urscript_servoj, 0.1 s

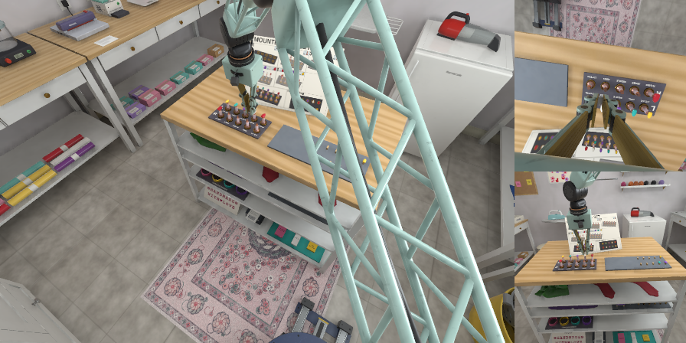R joints -47 56 72 -10 47 54, 743 702 118, 17 -1 -99, 0 100 -2, 11. Torso joints 217. Camera 44 248 778, 52 31 -80, 51 -86 0
servoj([-0.8219, 0.9861, 1.2488, -0.1822, 0.8116, 0.9378])
rq_move(239)
set_torso([0.217])

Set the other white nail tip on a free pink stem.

servoj([-0.8651, 1.0368, 1.1278, -0.1752, 0.8678, 0.9676])
rq_move(255)
